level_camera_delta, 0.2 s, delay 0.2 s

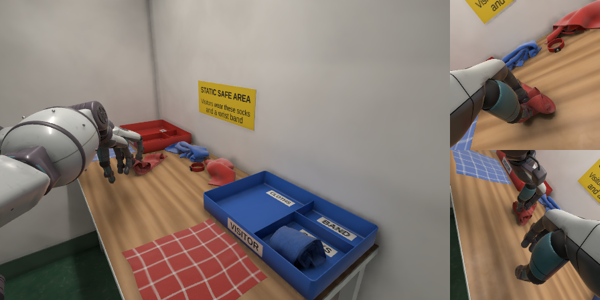R -368 379 755, 0 100 1, 17 -1 99, 42, tips 21 26 153, 30 89 155, 6 89 155. L -386 424 972, 8 99 7, -70 10 -70, 1, tips 21 -46 154, 29 -68 155, 5 -66 155. Base. Camera 477, 0 36 93, 100 -1 0

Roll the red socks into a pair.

R500501500500500500501t500500500i500501500m500499500 L506493509492494508499t505465485i500523490m501511495 B500500500
